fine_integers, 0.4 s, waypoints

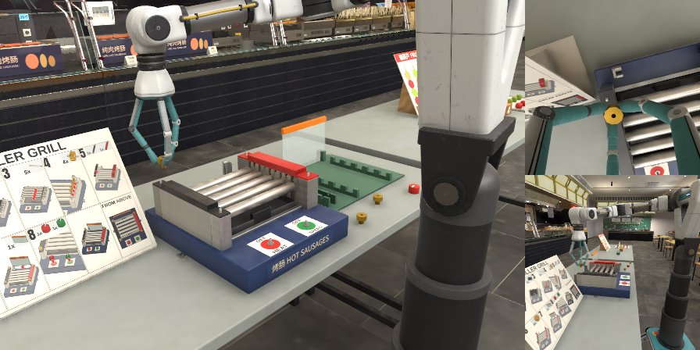R 648 -5 976, -2 0 -100, -80 -60 1, 20, tips 0 -15 199, 15 9 199, -15 9 199. Base. Camera -141 641 1326, 57 -73 -37, -79 -61 -2
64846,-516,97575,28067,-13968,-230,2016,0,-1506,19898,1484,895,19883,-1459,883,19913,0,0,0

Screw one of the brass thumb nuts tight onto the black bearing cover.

65512,454,95650,28283,-13659,-111,543,0,-539,19620,221,190,19399,42,184,19313,2,-15,2
